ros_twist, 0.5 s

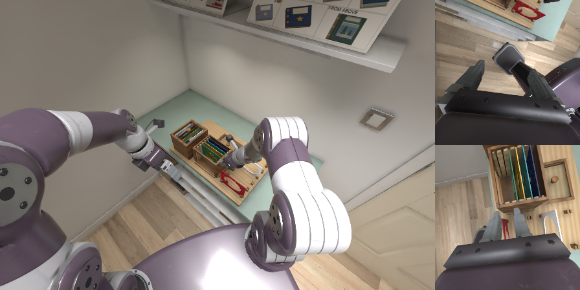R 449 -213 1012, 51 28 -82, 49 -87 1, 29. L 355 36 1211, -4 -27 -96, -80 -58 19, 94. Base. Camera 14 -26 1710, 60 -21 -77, -33 -95 0

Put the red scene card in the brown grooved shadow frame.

right_twist: {linear: {x: -0.145, y: -0.037, z: -0.043}, angular: {x: -0.01, y: 0.00, z: -0.01}}
right_gripper: {position: 0.029}
left_twist: {linear: {x: -0.001, y: 0.000, z: 0.000}, angular: {x: 0.00, y: 0.00, z: 0.00}}
left_gripper: {position: 0.094}
cmd_vel: {linear: {x: 0.000, y: 0.000}, angular: {z: 0.000}}
